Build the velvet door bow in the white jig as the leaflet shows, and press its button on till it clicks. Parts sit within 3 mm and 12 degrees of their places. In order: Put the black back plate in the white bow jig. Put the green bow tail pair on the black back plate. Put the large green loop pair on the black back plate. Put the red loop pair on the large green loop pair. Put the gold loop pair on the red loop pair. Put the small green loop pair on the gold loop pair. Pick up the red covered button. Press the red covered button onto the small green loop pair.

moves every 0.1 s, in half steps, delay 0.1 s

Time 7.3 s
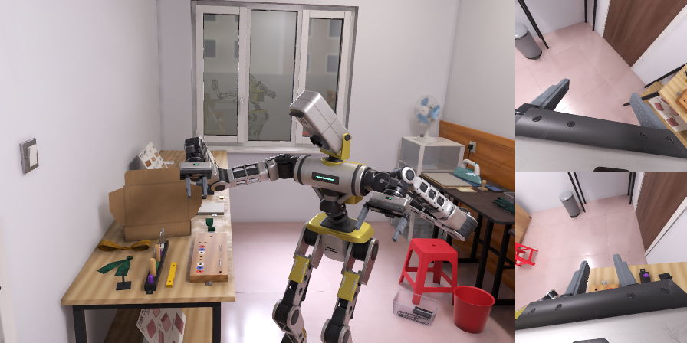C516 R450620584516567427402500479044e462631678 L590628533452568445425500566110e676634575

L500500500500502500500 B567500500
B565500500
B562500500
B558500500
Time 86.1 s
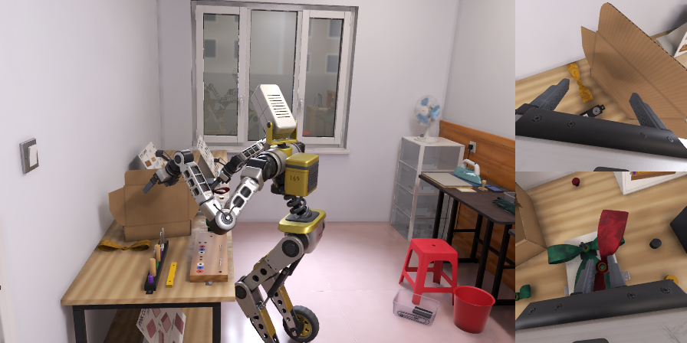C516 R440678790433574498497500600024e526617840 L398636659439570538553501585110e472653614

hold
R483502489
R465506480
R456508472
R455506471502500501500
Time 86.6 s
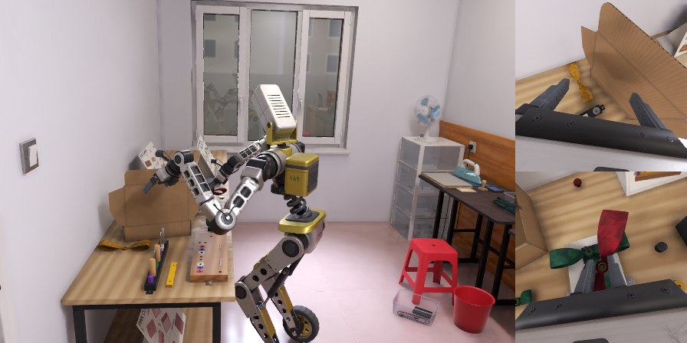C516 R435679787433574498497500600024e522618838 L398636659439570538553501585110e472653614

R455508471
R456510472e453506470
R462510478e463502476
R470512483e471506479
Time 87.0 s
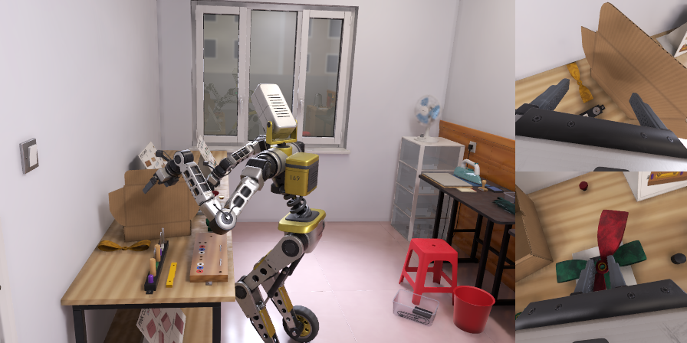C516 R425681781433574498497500600024e511620832 L398636659439570538553501585110e472653614

R480514487500502500500
R488512492
R495510497
hold
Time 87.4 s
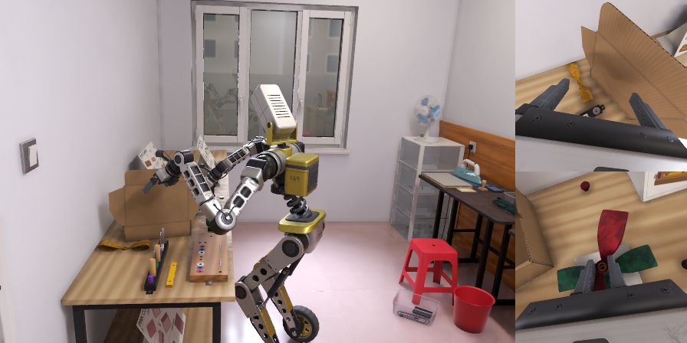C516 R421684779433574499498500600024e506621828 L398636659439570538553501585110e472653614

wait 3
R502502501
R502506501
R501512498
R500512500
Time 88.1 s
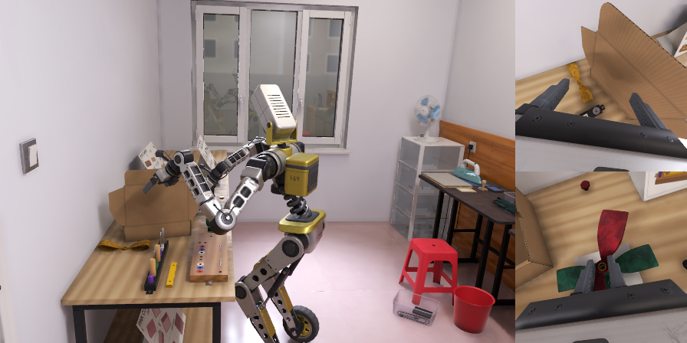C516 R421685778433574499498500600024e506622828 L398636659439570538553501585110e472653614

R500510500
R500512500
R500512500
R500512500
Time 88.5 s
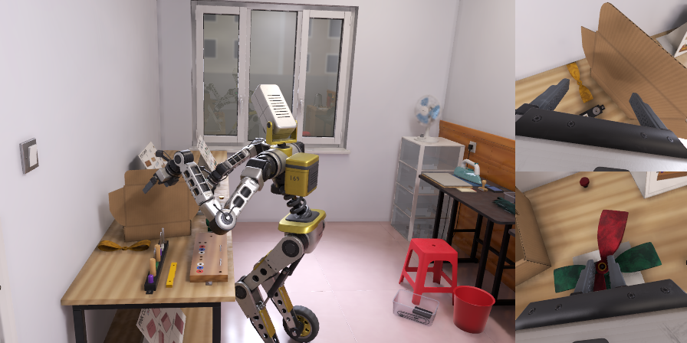C516 R421687778433574499498500600024e506624828 L398636659439570538553501585110e472653614

R500510500
R500510500
R500512500
R500512500
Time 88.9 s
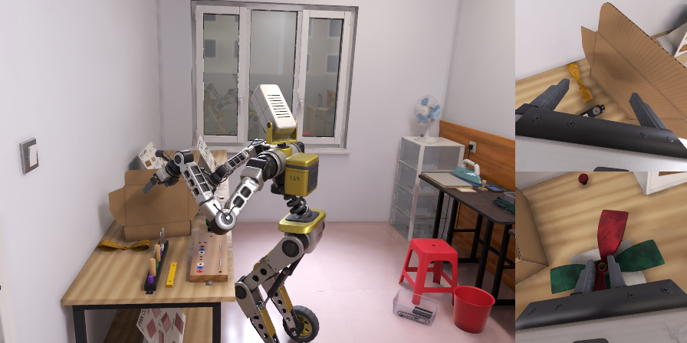C516 R421690778433574499498500600024e506626827 L398636659439570538553501585110e472653614

R500512500
R500510500
R500510500
R500510500
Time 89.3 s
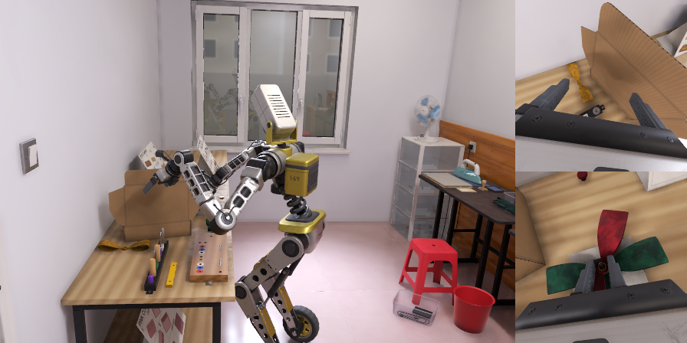C516 R421693778433574499498500600024e506627827 L398636659439570538553501585110e472653614

hold
R500502500
hold
hold
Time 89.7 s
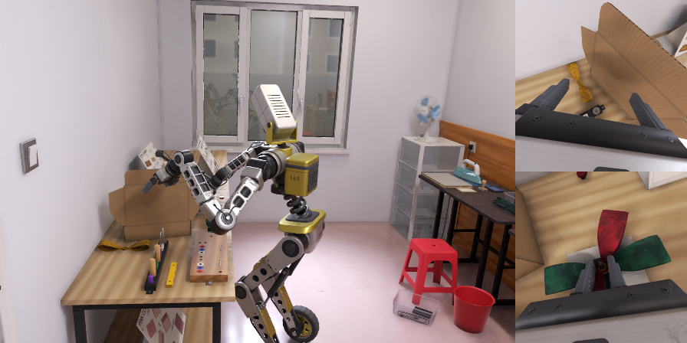C516 R421694778433574499498500600024e506628827 L398636659439570538553501585110e472653614

R500502500500500500510 L500500500500500500460
R500502500500500500508 L500500500500500500460
L500500500500500500460
L500500500500500500472
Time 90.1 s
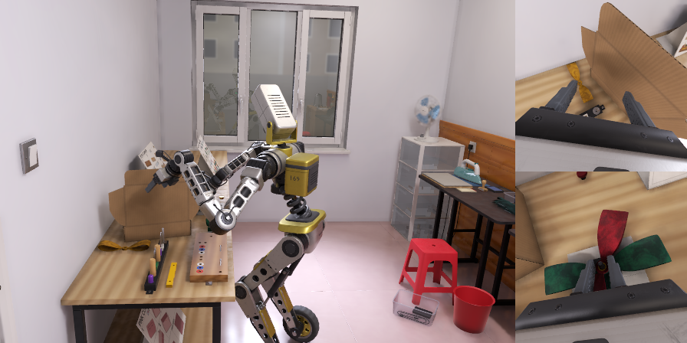C516 R421694778433574499498500600024e506628827 L398636659439570538553501585070e472653614

hold
hold
R500494500 L497504501
R500474500e501476506 L489516498498502499500
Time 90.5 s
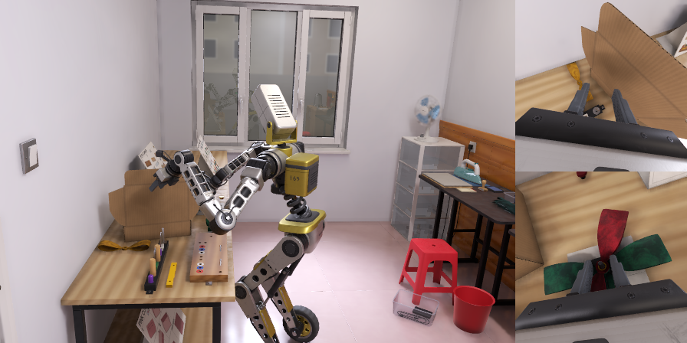C516 R421694778433574499498500600032e506628827 L398636659439570538553501585042e472653614

R502452504 L482528495498504496500
R511438517499504502500 L476538494498504496500
R523434531499510502500 L468546494499504497500
R539438549501512503500 L462554492498504499500
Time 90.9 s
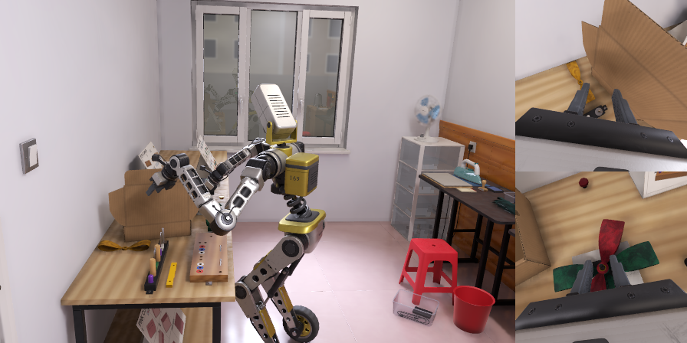C516 R422685780432574499499500600032e508623829 L395642658441571538555501584042e473654615

R551444561501512503500e564464541 L457560489498502499500
R556448568499512502500e575466542 L456562491498502499500
R558450569500512500500e578474534 L455564488498504499500
R558452569502510501500e585474531 L457564486498504499500
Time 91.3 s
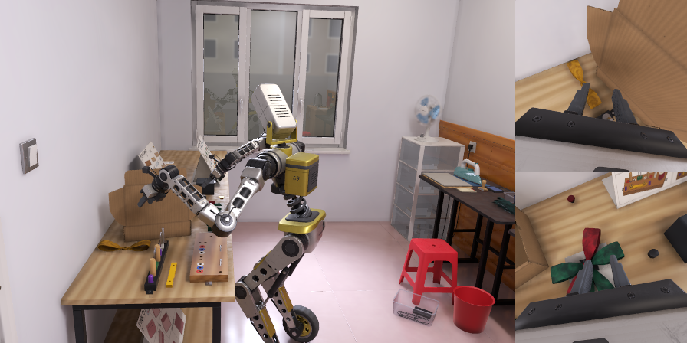C516 R433672792431572506508500600032e521615838 L385655656443573539557500582042e473656616

R558452569502510501500 L458564487498502499500
R558450569500510500500 L464560489498502499500
R556454568500510500500 L468562491
R552454563502508501500 L472556491500502500500
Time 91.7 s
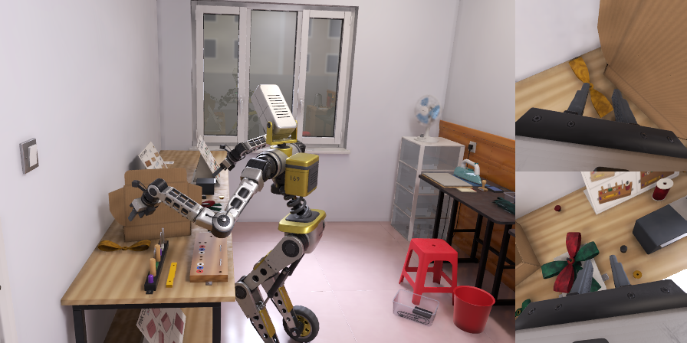C516 R446661808431572511516500599032e541611844 L376669653446574540559500580042e471658618

R550456559500508500500 L477550492498502499500
R545462553500508500500 L482546495498502499500
R538466544499506502500 L485542497
R533472538500506500500 L487536499e496514517
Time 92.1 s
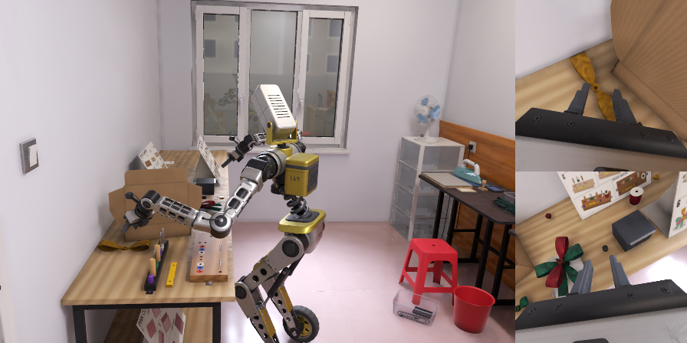C516 R457651821432571516522500597032e559611845 L371681652447575540561500579042e469660621

R529476533500506500500 L490532501
R521482526500504500500 L492526502
R514488519500504500500 L494518501
R508494510 L497510501500502500500
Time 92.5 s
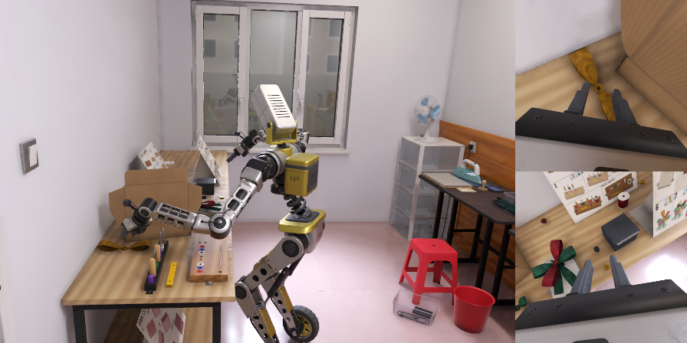C516 R463646828432571518526500597032e568612843 L369688652447574541561500579042e468662624

hold
hold
hold
hold
L494514506
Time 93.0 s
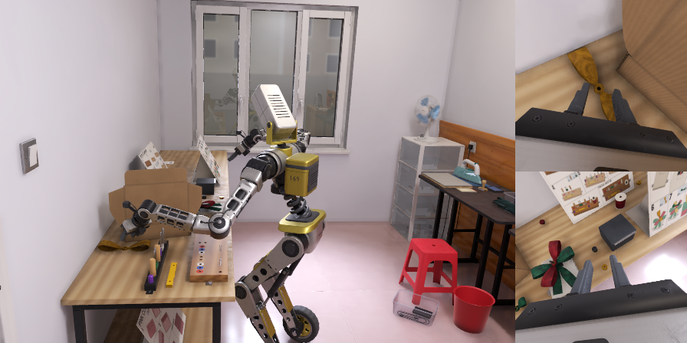C516 R464645829432571519527500596032e569612843 L368689652447574541562500579042e468662624

L485528512
L481534514
L484534514
L486532510
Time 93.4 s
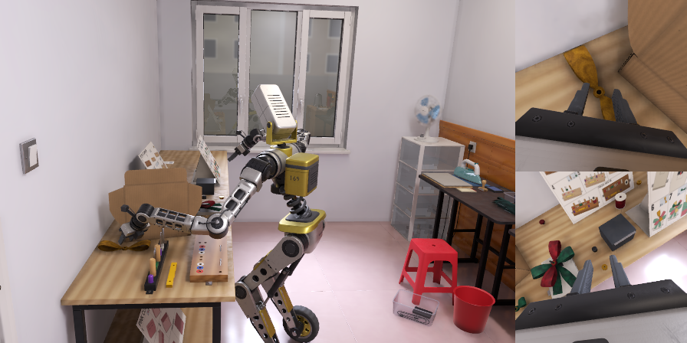C516 R464645829432571519527500596032e569612843 L365695654447574541562500579042e466663627

L490530508
L495524504
L497516501
L499510502
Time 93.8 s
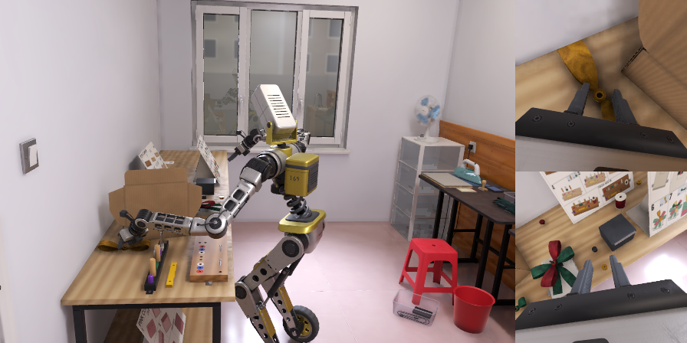C516 R464645829432571519527500596032e569612843 L363701656447574541562500579042e464665630

hold
L500500500
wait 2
L500500500500500500460
L500500500500500500460
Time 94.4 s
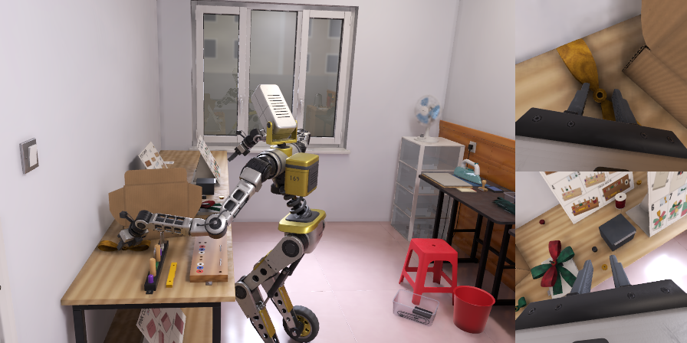C516 R464645829432571519527500596032e569612843 L363702656447574541562500579042e464665631

L500500500500500500470
hold
L503488495
L508468488
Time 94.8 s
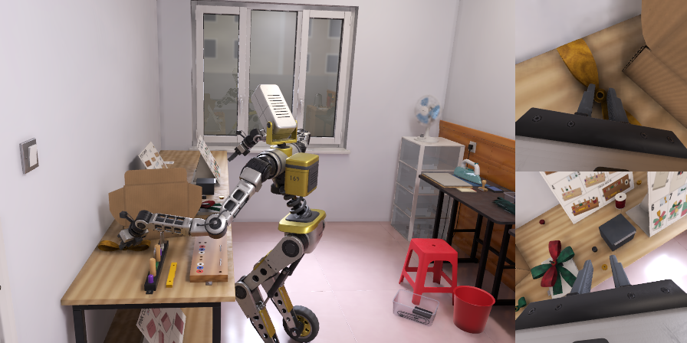C516 R464645829432571519527500596032e569612843 L363702656447574541562500579023e464665631

L510448480e508488481
L512432474502500501500e509484475
L512418477506504506500e511482472
L513404484511508512500e512484474
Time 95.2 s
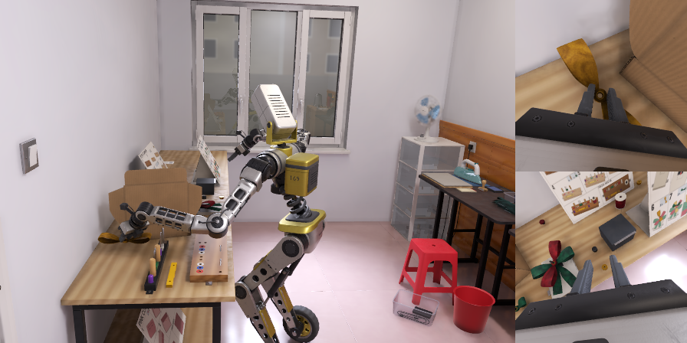C516 R464645829432571519527500596032e569612843 L366689651446573542562500579023e466662626

L512398493513508513500
L512396500511508512500
L512394503510508511500
L514396504509506508500
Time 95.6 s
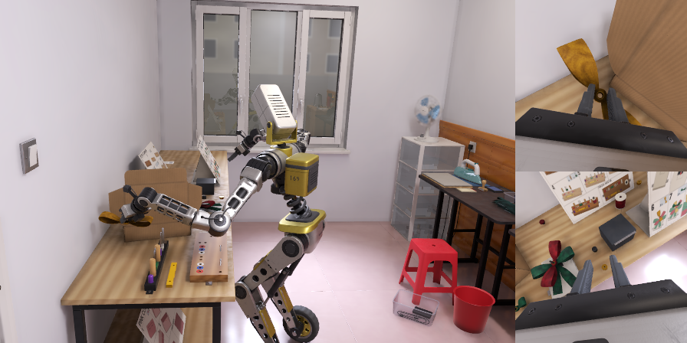C516 R464645829432571519527500596032e569612843 L369666650442564551566500575023e468658621

L515396507509504508500e488478492
L515396510509504508500
L516398513507506507500
L517398514507506507500
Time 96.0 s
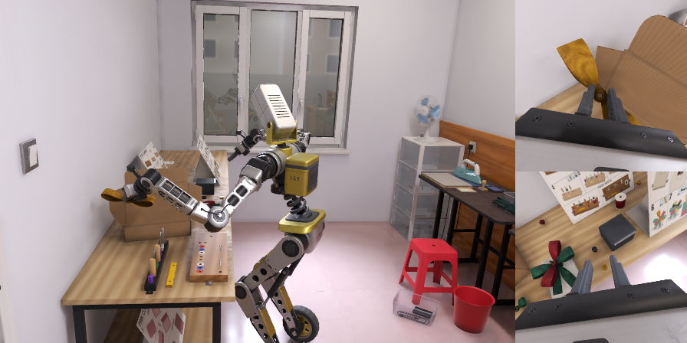C516 R464645829432571519527500596032e569612843 L372643652441557557569500572023e465652618

L519398515507504507500
L518398516506504506500
L519400519507504504500e480456494
L519400522507504504500
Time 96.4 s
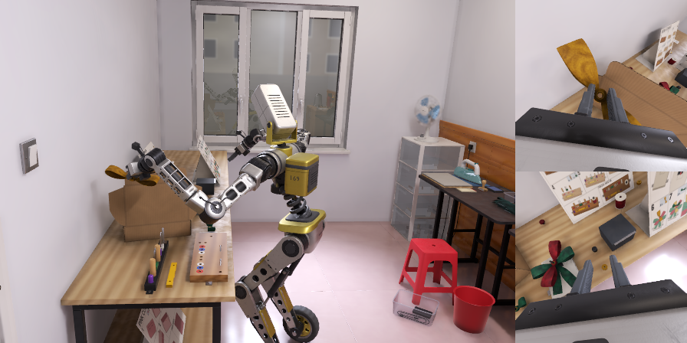C516 R464645829432571519527500596032e569612843 L376620655440551561572500570023e462643615

L521400526506504506500
L521400526506504506500
L520408527506504506500
L517418525507502504500
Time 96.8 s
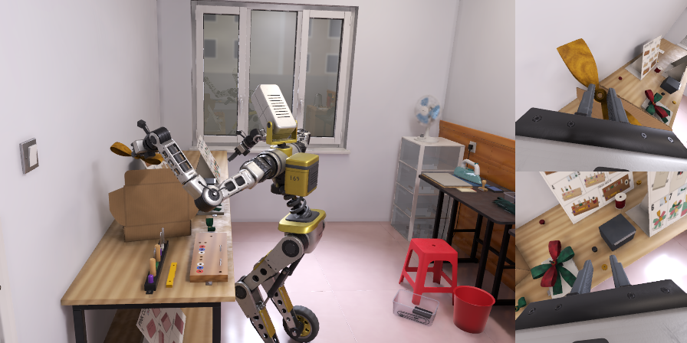C516 R464645829432571519527500596032e569612843 L381599661440547565573500568023e459630613

L515426524505502503500e483458508
L517422525505502503500
L518416531505502503500
L518410538504502505500
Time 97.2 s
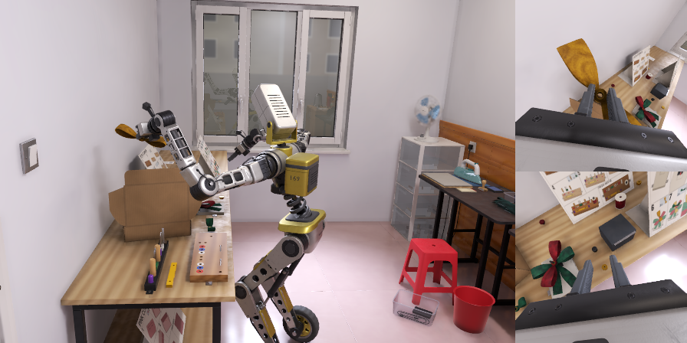C516 R464645829432571519527500596032e569612843 L385581666440543568574499567023e454620615

L519406541504502505500
L519408541502502504500
L517414540
L512424536
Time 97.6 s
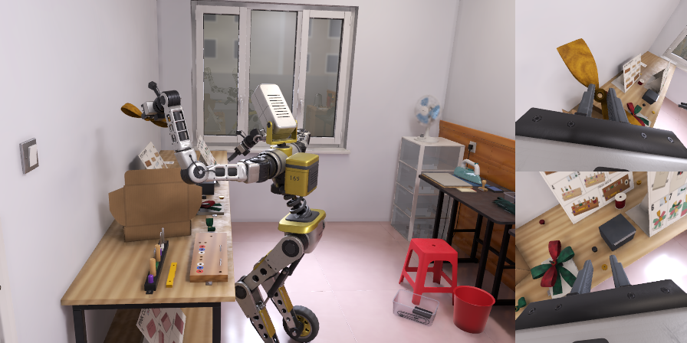C516 R464645829432571519527500596032e569612843 L389561675440540569576500565023e444610628

L510432533
L506442528500500500500
L504452524498498499500
L502464518497498498500
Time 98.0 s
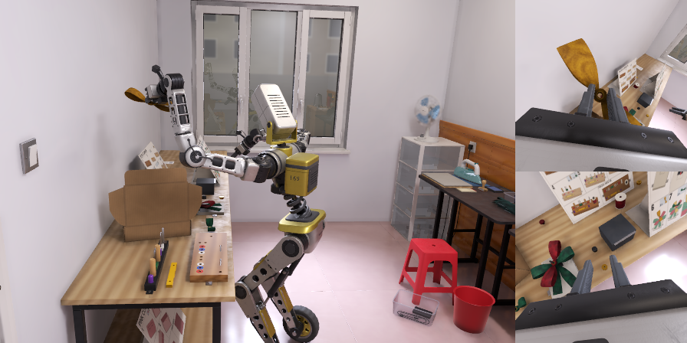C516 R464645829432571519527500596032e569612843 L390547682441541569576500565023e440596638

L502474511495498497500
L501486506
L499496502
hold
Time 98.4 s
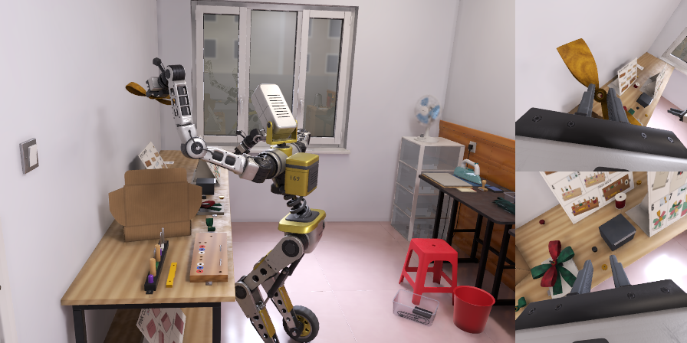C516 R464645829432571519527500596032e569612843 L391543685440544567575500566023e441588643

hold
hold
B500500498
B500500491
B500500481
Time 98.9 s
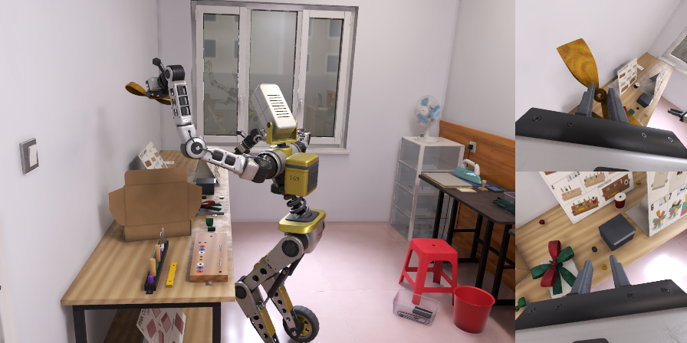C516 R465645830432571520528500596032e569612843 L390543685441544568575500566023e441589643

B500500472
R502500501 L501498503 B500500464
L501498503 B500500456
L501500503 B500500448
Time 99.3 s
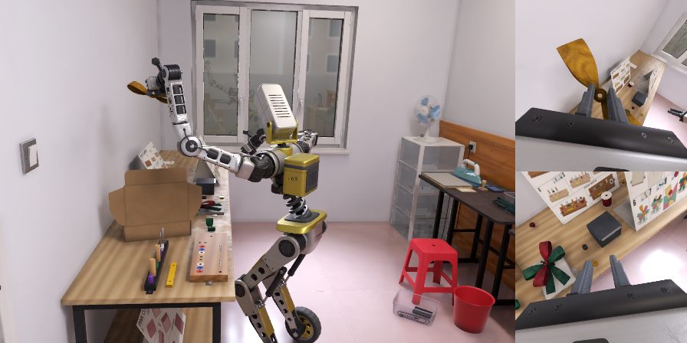C516 R476645836434571526537500593032e580612840 L388542700447544573581500558023e435588652

B500500441
R502500501 L499500502 B500500435
B500500431
B500500427
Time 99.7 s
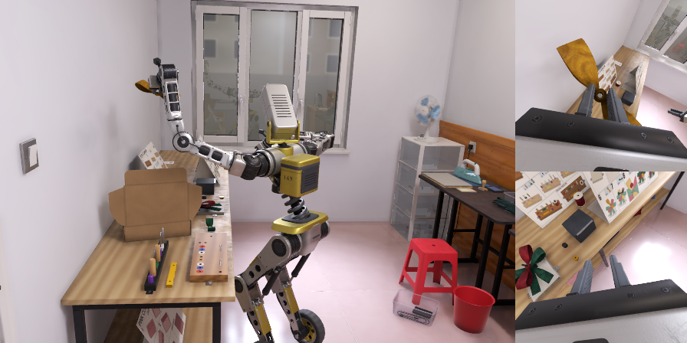C516 R500645846440571538554500584032e602612831 L388543729462544582591500542023e426588671

B500500423
B500500421
B500500421
B500500421
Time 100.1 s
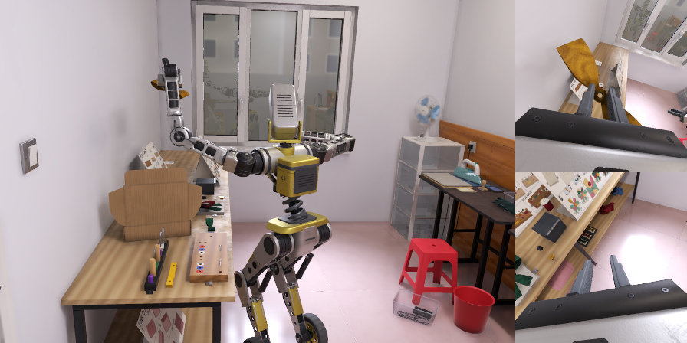C516 R533645852451571551572500569032e627612813 L396543765483544588598500519023e419588699

B500500422
B500500424
B500500428
B500500432
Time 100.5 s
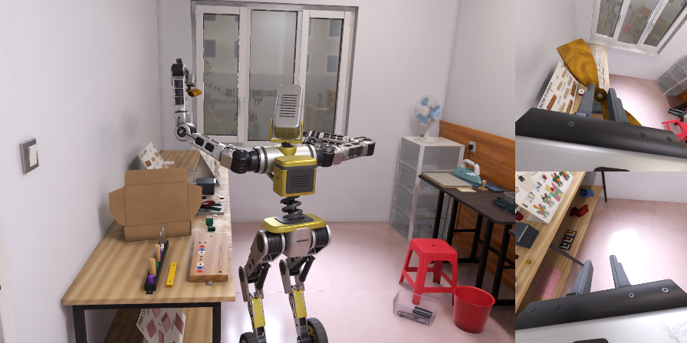C516 R566645850464571561587500550032e648612789 L412543798504544590600500496023e418588729

B500500438
B500500444
B500500451
R498500501 L499500498 B500500458
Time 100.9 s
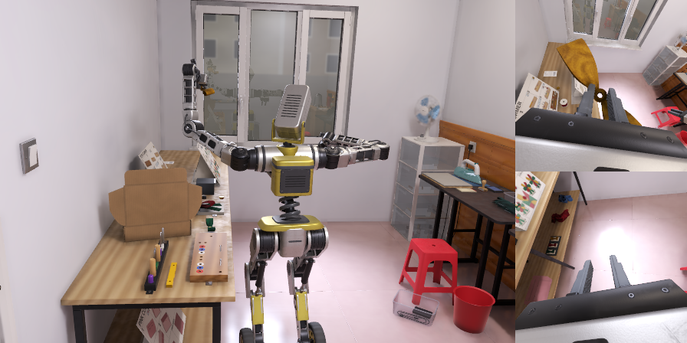C516 R590645843476571567594500533032e661612767 L429543820521544587597500477023e424588752

B500500467
B500500475
L497500499 B500500484
R498500501 L496500497
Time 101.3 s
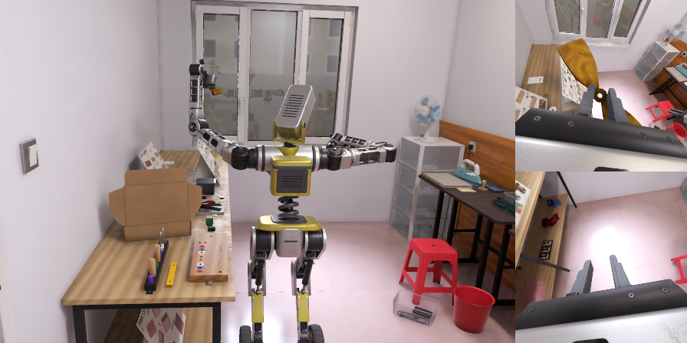C516 R602645837483571569597500524032e666612754 L440543830529544585595500468023e428588765

B506500499
B517500500
B531500500
B543500500
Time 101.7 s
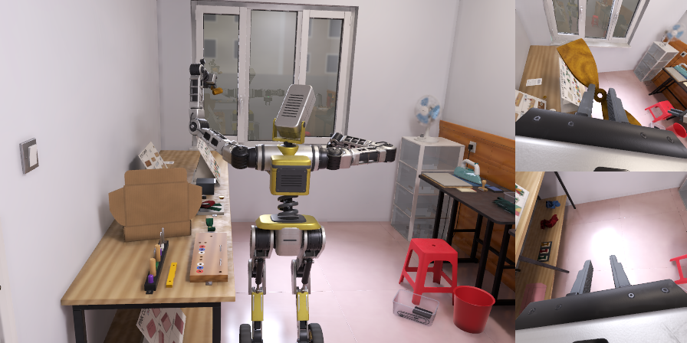C516 R602644842483571569597500523032e666612756 L440542834529543585595500468023e428588769

B552500500
B557500500
B560500499
B561500499
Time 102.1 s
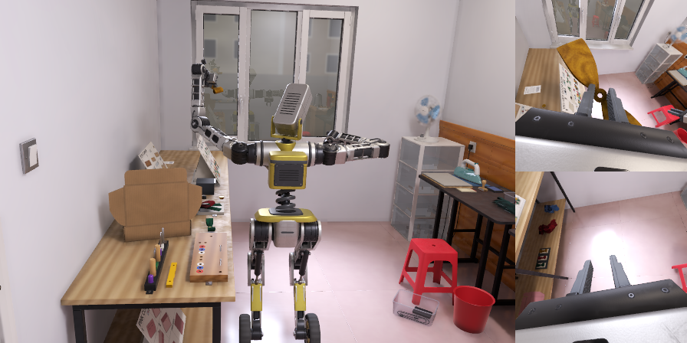C516 R600645865483571569597500523032e664612778 L438543858529544585595500468023e427588791

B558500500
B551500500
B542500500
B532500500
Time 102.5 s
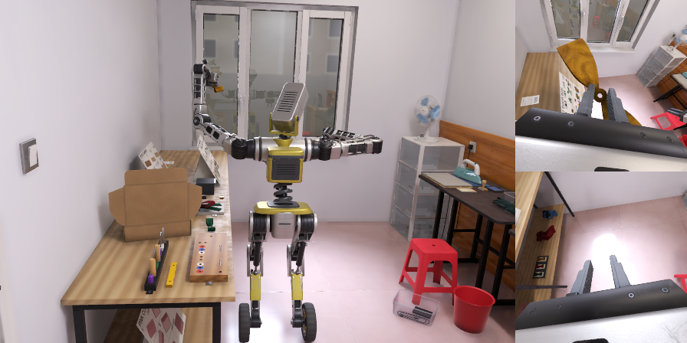C516 R599645890483571568597500523032e663612803 L437543883529544585595500467023e425588816

L501498497 B520500500
hold
B500500503
B499500509
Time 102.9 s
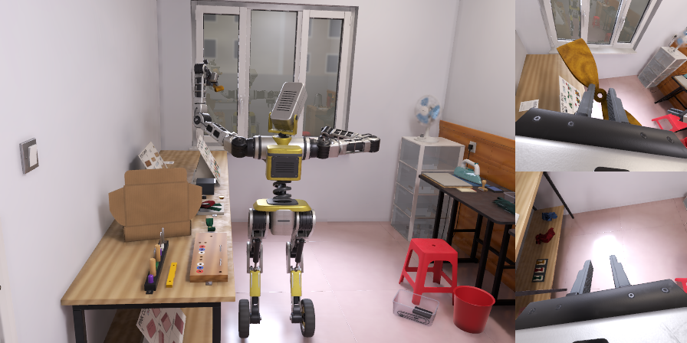C516 R599645897483571568597500523032e662612813 L436543891529544585595500467023e425588826

B500500515
B500500521
R498500501 L499500498 B500500527
B500500532
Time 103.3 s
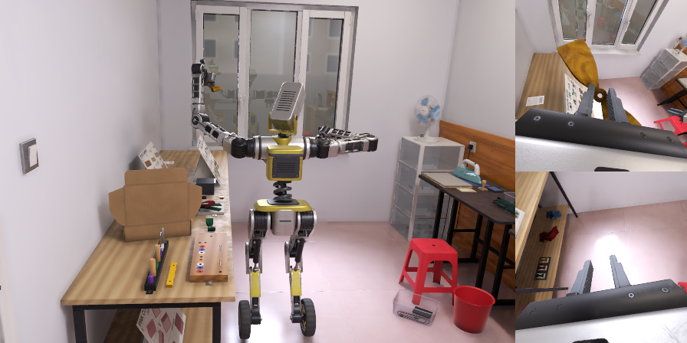C516 R592645900480571568596500529032e660612818 L431543885525544586596500472023e423588821

B501500537
B501500543
L497500499 B500500548
L497500499500498500500 B500500553
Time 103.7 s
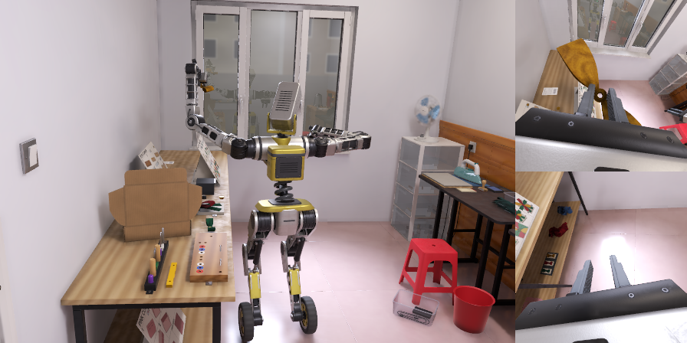C516 R576645906472571565592500540032e654612832 L418543871514544589599500484023e418588808

B500500557
R498500500 L500500500 B500500561
B500500565
B500500569
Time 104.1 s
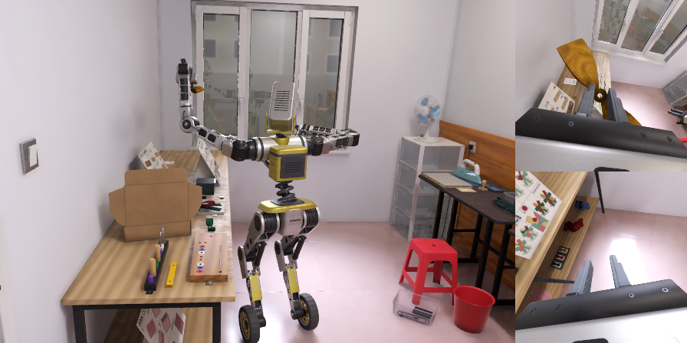C516 R551645911460571558583500556032e643612852 L402543848497544590600500503023e414588787

B500500572
B500500575
B500500577
B500500579
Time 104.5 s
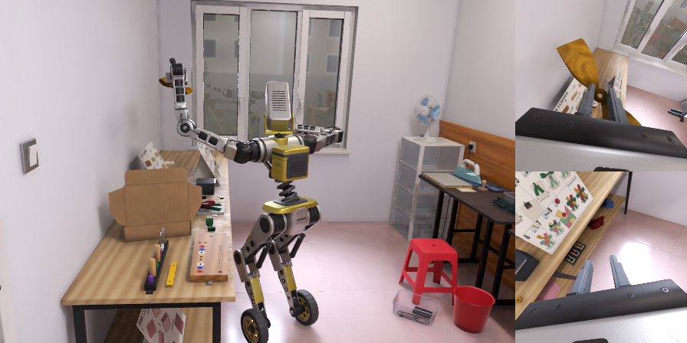C516 R520645911448571548568500573032e623612874 L389543815477544587597500526023e415588759

B500500581
L500500498 B500500583
B500500583
B500500583
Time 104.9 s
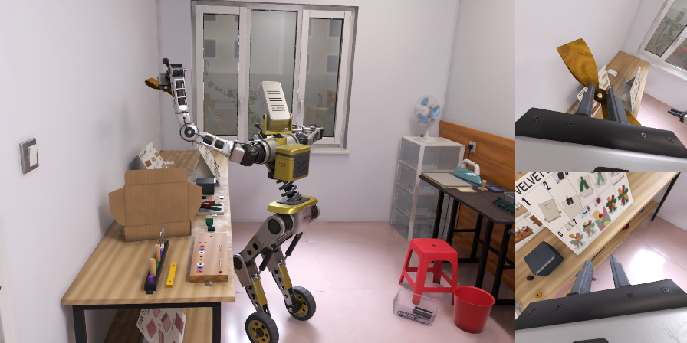C516 R486645903438571533548500588032e595612892 L384543777456544578587500549023e422588729

B500500584
B500500584
B500500582
B500500580
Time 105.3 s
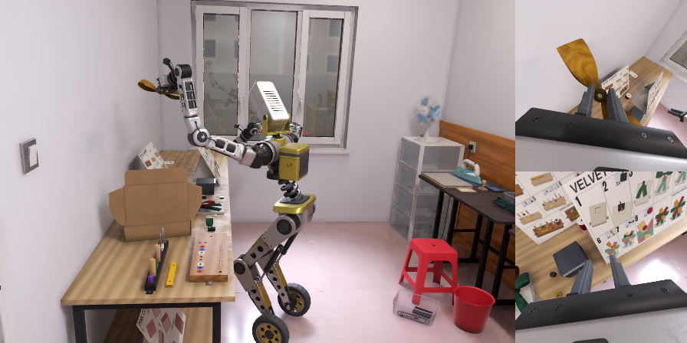C516 R455645886431571516523500597032e563612903 L388543738437544564571500570023e438589702

B500500579
B500500578
B500500575
B500500572
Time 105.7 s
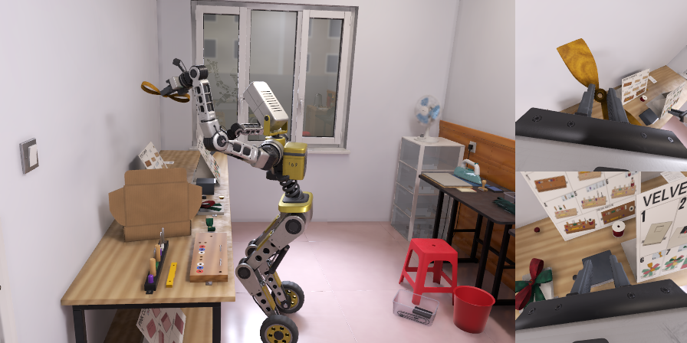C516 R431645863430571499499500600032e531612906 L402543703423544547552500585023e459589680

B500500568
L498500501 B500500565
B500500561
B500500557
